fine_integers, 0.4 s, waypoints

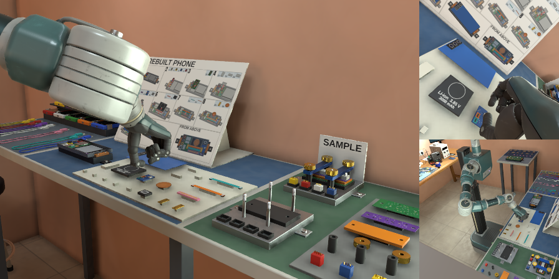R 509 -174 39, -1 0 -100, 100 8 -1, 4, tips 18 33 107, 18 61 108, 6 43 74, -10 40 66, -22 39 60. Base. Camera -48 -876 332, 72 65 -25, 68 -74 1
50913,-17368,3872,-21309,-22977,16,424,1773,3293,10661,1843,6116,10789,571,4319,7384,-978,4019,6598,-2153,3917,5970,0,0,0

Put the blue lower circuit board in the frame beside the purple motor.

50930,-18337,3241,-22103,-22294,-46,431,1778,3235,10578,1836,6124,10795,562,4324,7399,-981,4025,6572,-2120,3987,5956,4,-2,1
